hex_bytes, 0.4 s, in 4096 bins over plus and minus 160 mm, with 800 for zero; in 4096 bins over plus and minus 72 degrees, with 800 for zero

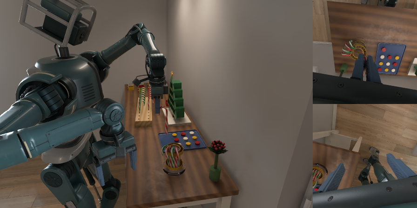R -129 438 482, 0 100 0, -80 0 -60, 96. L -5 373 789, -1 100 1, 1 -1 100, 8. Base. Camera 679, -1 40 92, 100 3 0

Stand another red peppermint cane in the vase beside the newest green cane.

80080080080080080020781265E8838037F4672F37800800800
